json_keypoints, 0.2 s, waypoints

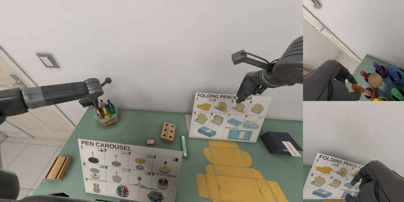R 401 -300 401, 0 0 -100, 91 -42 0, 11, tips 15 28 124, 15 66 125, 6 43 74, -10 40 66, -21 39 60. L 476 386 190, 0 1 -100, -40 -92 -1, 2, tips 16 -35 124, 16 -60 125, 6 -45 63, -10 -43 56, -22 -42 51. Base. Head 5 46. Camera 72 7 692, 69 6 -72, 9 -100 0
{"right": {"points": [400.2, -300.3, 521.4, 386.3, -293.5, 401.4, 414.7, -306.8, 401.5], "thumb": [15.0, 28.1, 124.1], "index": [15.0, 65.7, 125.4], "middle": [6.3, 43.3, 73.7], "ring": [-9.9, 40.1, 65.9], "little": [-21.5, 39.2, 59.6]}, "left": {"points": [476.5, 384.2, 310.0, 471.7, 375.3, 189.9, 480.7, 395.8, 190.1], "thumb": [15.9, -35.2, 124.1], "index": [16.2, -60.2, 125.2], "middle": [6.4, -45.0, 62.8], "ring": [-10.0, -43.1, 55.8], "little": [-21.8, -42.1, 50.9]}, "base": [0.0, 0.0, 0.000], "head": [0.088, 0.803]}

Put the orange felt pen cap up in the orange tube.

{"right": {"points": [399.9, -300.3, 521.5, 386.3, -293.6, 401.4, 414.4, -306.8, 401.5], "thumb": [15.1, 28.0, 124.1], "index": [14.9, 65.3, 125.3], "middle": [6.4, 43.0, 73.5], "ring": [-10.0, 40.0, 65.7], "little": [-21.3, 39.3, 59.7]}, "left": {"points": [476.4, 384.3, 284.6, 472.4, 376.5, 164.5, 480.5, 394.9, 164.7], "thumb": [17.3, -45.2, 121.1], "index": [17.0, -50.6, 122.0], "middle": [6.4, -45.0, 62.7], "ring": [-10.1, -43.4, 55.6], "little": [-21.3, -41.7, 51.2]}, "base": [0.1, 0.2, 0.000], "head": [0.088, 0.802]}
